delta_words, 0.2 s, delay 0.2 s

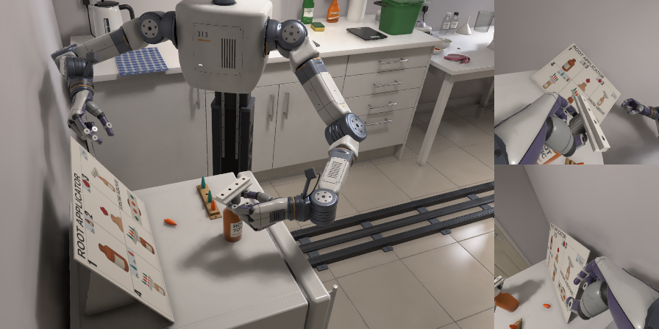R -366 559 917, 69 66 -32, -44 2 -90, 15, tips 15 26 124, 15 68 126, 6 43 74, -10 40 66, -21 39 59. L -12 652 781, -80 11 59, 59 0 80, 17, tips 16 -25 124, 15 -70 125, 6 -45 62, -10 -43 56, -22 -42 51. Base. Camera 1638, 2 57 82, 100 -3 0

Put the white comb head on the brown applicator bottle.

R right 0 open 1t500500500i500500500m500500500r500500500l500500499 L down 9 close 15t505460481i507543479m500500500r500500500l500500500 B500500500
